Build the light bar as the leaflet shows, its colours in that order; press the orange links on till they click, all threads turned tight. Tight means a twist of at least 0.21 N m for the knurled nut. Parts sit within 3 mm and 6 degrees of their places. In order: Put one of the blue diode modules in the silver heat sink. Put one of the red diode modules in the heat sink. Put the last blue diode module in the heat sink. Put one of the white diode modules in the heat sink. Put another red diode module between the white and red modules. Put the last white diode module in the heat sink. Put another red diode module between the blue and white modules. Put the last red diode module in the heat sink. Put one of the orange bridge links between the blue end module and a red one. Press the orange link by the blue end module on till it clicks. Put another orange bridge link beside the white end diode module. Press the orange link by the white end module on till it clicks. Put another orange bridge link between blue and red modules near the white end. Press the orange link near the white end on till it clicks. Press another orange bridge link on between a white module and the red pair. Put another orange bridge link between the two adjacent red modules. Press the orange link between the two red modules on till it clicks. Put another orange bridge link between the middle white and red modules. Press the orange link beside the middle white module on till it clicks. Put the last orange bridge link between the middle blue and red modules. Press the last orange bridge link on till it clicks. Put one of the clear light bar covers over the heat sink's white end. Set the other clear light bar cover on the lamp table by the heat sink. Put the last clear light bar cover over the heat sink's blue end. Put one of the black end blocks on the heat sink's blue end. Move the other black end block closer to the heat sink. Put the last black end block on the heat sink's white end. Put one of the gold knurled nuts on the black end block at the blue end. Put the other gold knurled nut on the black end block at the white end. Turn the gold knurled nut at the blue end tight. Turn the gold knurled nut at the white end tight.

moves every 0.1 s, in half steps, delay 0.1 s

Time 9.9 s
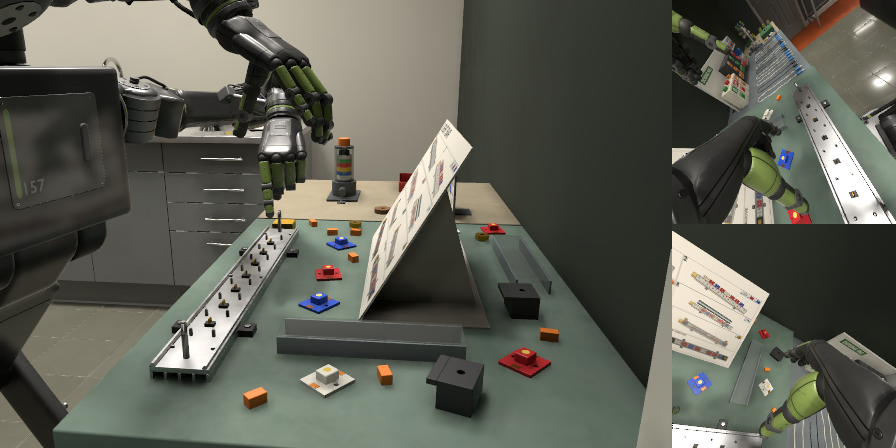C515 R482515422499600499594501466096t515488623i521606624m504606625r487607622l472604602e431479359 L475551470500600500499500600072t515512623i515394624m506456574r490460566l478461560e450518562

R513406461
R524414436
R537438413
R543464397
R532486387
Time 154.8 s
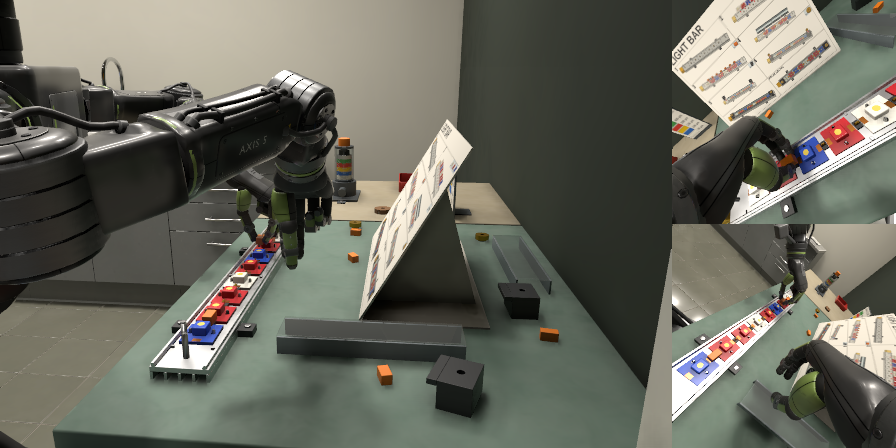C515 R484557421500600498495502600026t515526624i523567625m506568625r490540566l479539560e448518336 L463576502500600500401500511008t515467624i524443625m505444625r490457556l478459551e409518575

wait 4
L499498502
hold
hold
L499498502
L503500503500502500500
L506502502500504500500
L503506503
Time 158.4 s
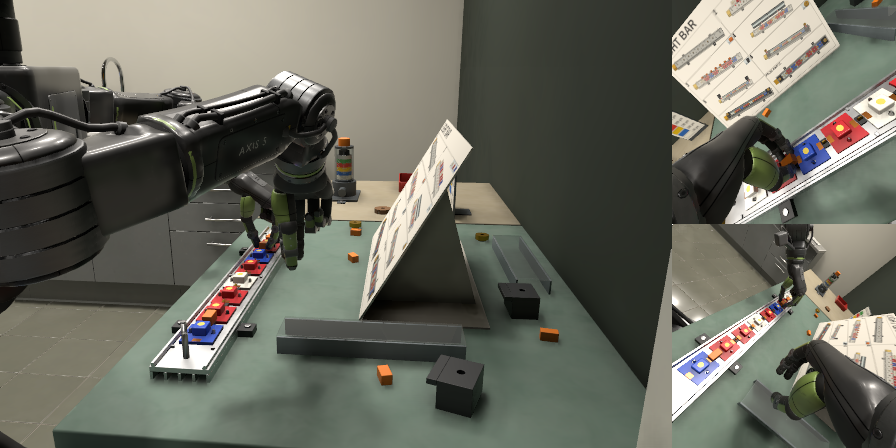C515 R484557421500600499495501600026t515526624i523567625m506568625r490540566l479539560e448519336 L465580503500600500401500514008t516467624i524443625m505444626r490457556l478459551e407520575

L494500500
L493500499
L494502498
L497502497500502500500
L500500497
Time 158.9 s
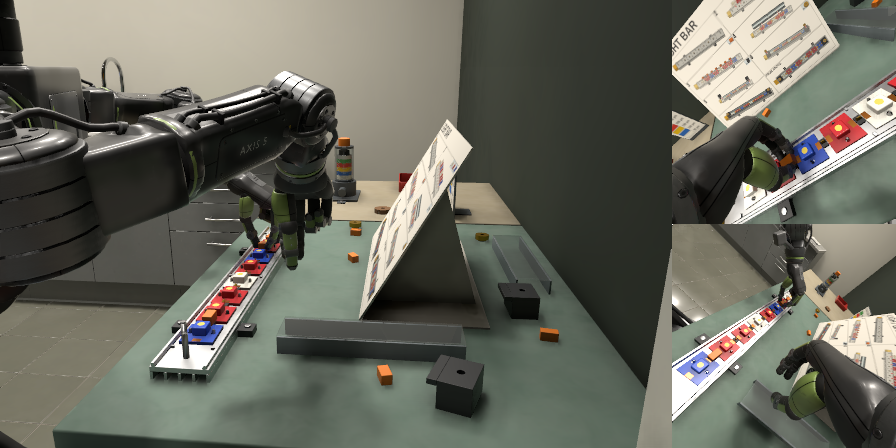C515 R484557421500600499495501600026t515526624i523567625m506568625r490540566l479539560e448519336 L464580503500600500401500513008t515467624i524443625m505443626r490457556l478459551e408521575

L500498500
L500500503
L499500504
hold
L500498503
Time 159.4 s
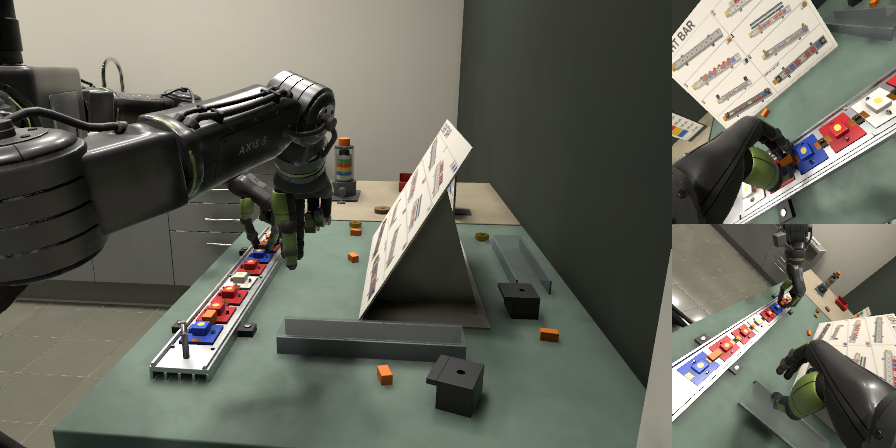C515 R484557421500600499495501600026t515526624i523567625m506568625r490540566l479539560e448518336 L464580503500600500401500514008t515467624i524443625m505444626r490457556l478459551e408521575

hold
hold
L500502503
L500506503
L499508502
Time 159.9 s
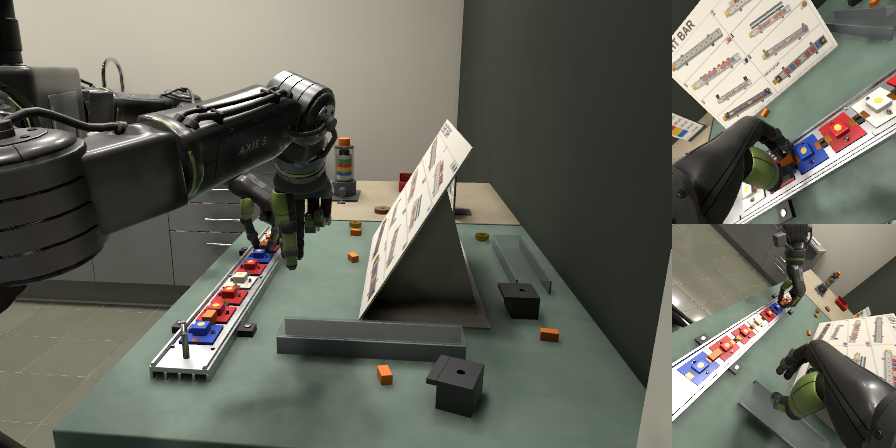C515 R484557421500600499495501600026t515526624i523567625m506568625r490540566l479539560e448519336 L465580503500600500401500514008t515467624i524443625m505444626r490457556l478459551e408521575

L499508502
hold
L499498502
hold
hold
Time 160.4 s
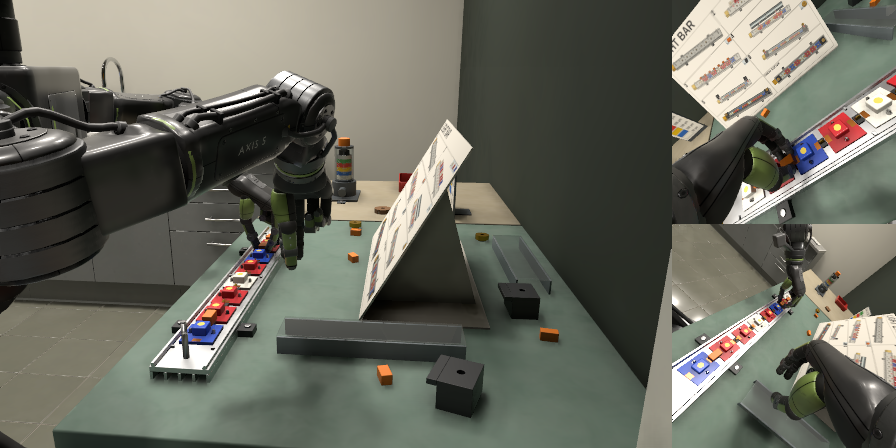C515 R484557421500600499495501600026t515526624i523567625m506568625r490540566l479539560e448519336 L465580503500600500401500514008t515467624i524443625m505444625r490457556l478459551e408521575

hold
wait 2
L499500504500496500500t500489496i499505498m500505497
L497500503500494500500t500499500i500501500m500501500
L488500505t500502500i500498500m500498500
L479500506500498500500t500504500i500496500m500496500
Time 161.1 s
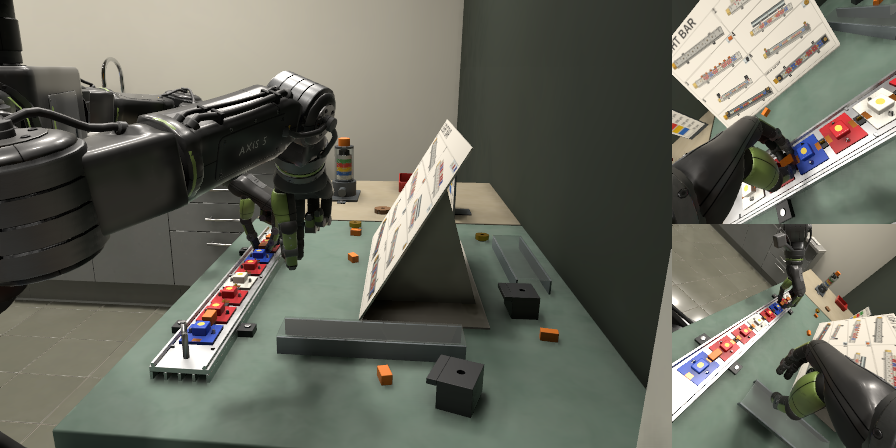C515 R484557421500600499495501600026t515526624i523567625m506568625r490540566l479539560e448519336 L465581503500600500401500512010t515468624i524442625m505444625r490457556l478459551e408521575

L480502504t500508500i500492500m500490500r500501502l500501501
L487502502t500505500i499494499m500492499r500501504l500501503
L496500502t500502500i499496499m501494499r500502507
L503494500i498498499m501497499r500501506l501501505
L503486500i499500500m501501500r500500504
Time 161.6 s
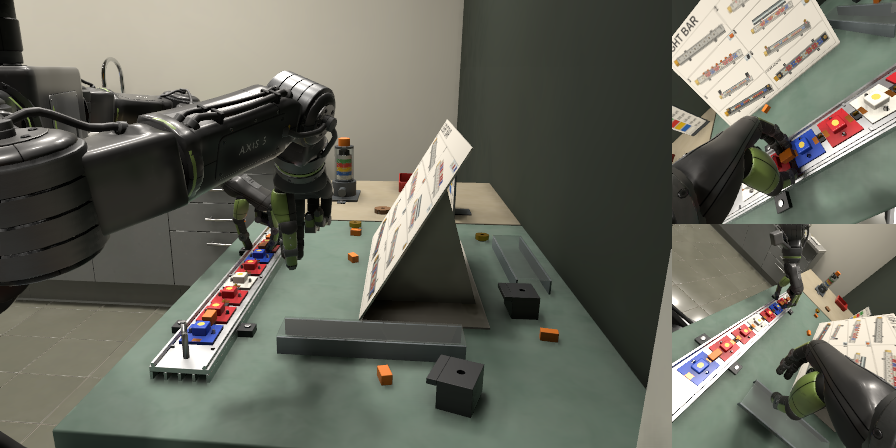C515 R484556421500600499495501600026t515526624i523567625m506568625r490540566l479539560e448518336 L462581504500600501401500511028t515474624i524432625m506431625r490459560l478460553e407522576

L497480500i500501500r500500502l500500503
L489478501r500500502l500500502
L482480503m500501500r500500502
L482492503r500500502l501500501
L486506501l501500501
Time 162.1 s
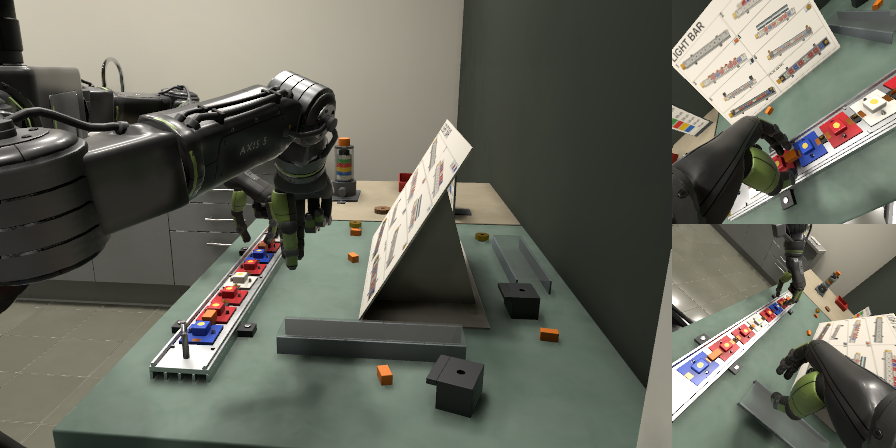C515 R484557421500600499495501600026t515526624i523567625m506568625r490540566l479539560e448518336 L461576504500600500401500511027t515474624i524432625m506432625r490459565l478460558e405520576

L492512501
L496512502
L496514502
L496516502i500500501
L496518502
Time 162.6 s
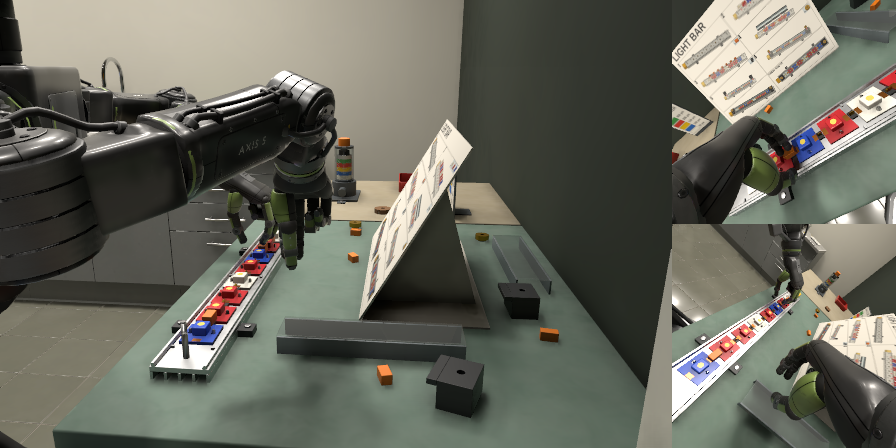C515 R484557421500600499495501600026t515526624i523567625m506568625r490540566l479539560e448518336 L459578504501600500401501511025t515474624i523433624m506434624r490459566l479461559e404521577

hold
hold
L493502502m500497502
L497488503500498506500
L521466503500492503500i501499501
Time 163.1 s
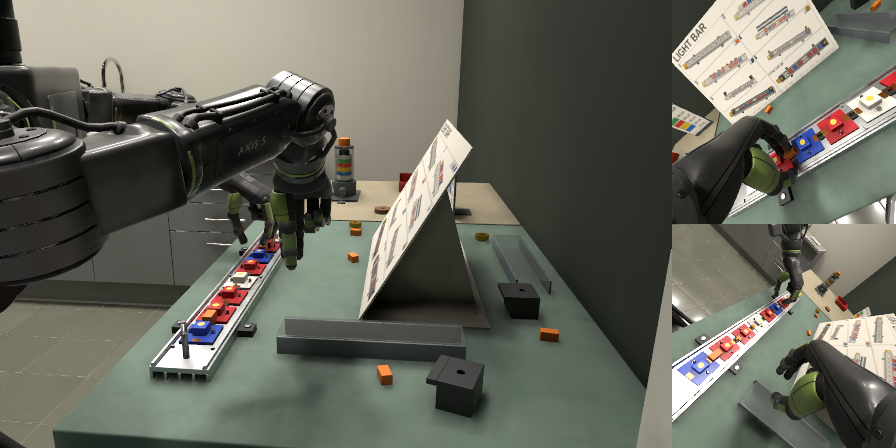C515 R484557421500600499495501600026t515526624i523567625m506568625r490540566l479539560e448519336 L459578504501600500401501511026t515474624i524433625m506433625r490459566l479461559e404521577

L551448502500484500500i501500500e539468483
L574460501502478501500i500500499m500501499e556470475
L592476501500474503500
L597488502499472502500
L598496503500470500500
